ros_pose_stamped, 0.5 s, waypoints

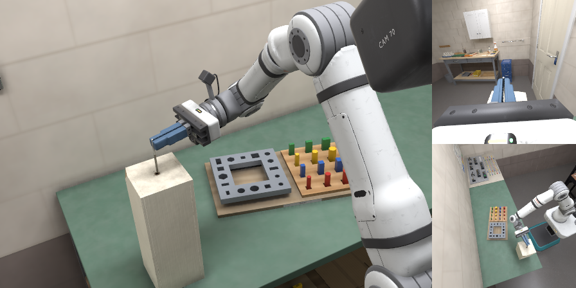R 585 154 1161, -2 100 -9, 100 2 1, 3. Camera -229 483 1738, 72 -41 -56, -54 -84 -7
pose: {position: {x: 0.5850, y: 0.1537, z: 1.1609}, orientation: {x: -0.515, y: -0.531, z: -0.472, w: 0.479}}
gripper: {position: 0.0033}

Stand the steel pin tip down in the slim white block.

pose: {position: {x: 0.5855, y: 0.1532, z: 1.1524}, orientation: {x: -0.515, y: -0.531, z: -0.472, w: 0.479}}
gripper: {position: 0.0000}
